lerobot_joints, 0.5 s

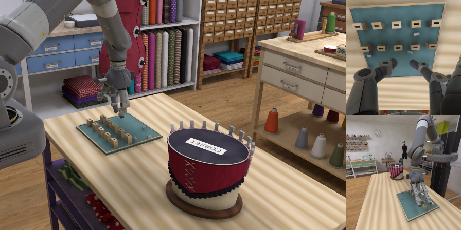R joints -14 54 18 85 -34 53 -53, 622 272 874, -1 0 -100, 19 98 -1, 28, tips 0 -26 176, 30 125 157, 0 25 178, -30 118 163. Torso joints 820. Base. Camera -201 -898 1520, 63 65 -42, 73 -68 4
{"j1.pos": -13.6, "j2.pos": 53.7, "j3.pos": 18.0, "j4.pos": 84.9, "j5.pos": -34.3, "j6.pos": 52.8, "j7.pos": -53.5, "grip.pos": 18, "thumb_x.pos": 0.0, "thumb_y.pos": -26.2, "thumb_z.pos": 176.1, "index_x.pos": 30.3, "index_y.pos": 124.6, "index_z.pos": 157.1, "middle_x.pos": 0.0, "middle_y.pos": 24.8, "middle_z.pos": 178.3, "ring_x.pos": -30.3, "ring_y.pos": 118.1, "ring_z.pos": 162.7, "t1.pos": 820.1, "forward.pos": 0.0, "left.pos": 0.0, "turn_left.pos": 0.0}

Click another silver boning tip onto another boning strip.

{"j1.pos": -15.6, "j2.pos": 57.0, "j3.pos": 18.3, "j4.pos": 82.6, "j5.pos": -35.0, "j6.pos": 51.2, "j7.pos": -53.7, "grip.pos": 18, "thumb_x.pos": 0.0, "thumb_y.pos": -26.1, "thumb_z.pos": 176.2, "index_x.pos": 30.3, "index_y.pos": 124.7, "index_z.pos": 157.3, "middle_x.pos": 0.0, "middle_y.pos": 24.7, "middle_z.pos": 178.4, "ring_x.pos": -30.3, "ring_y.pos": 124.9, "ring_z.pos": 156.6, "t1.pos": 820.2, "forward.pos": 0.0, "left.pos": 0.0, "turn_left.pos": 0.0}
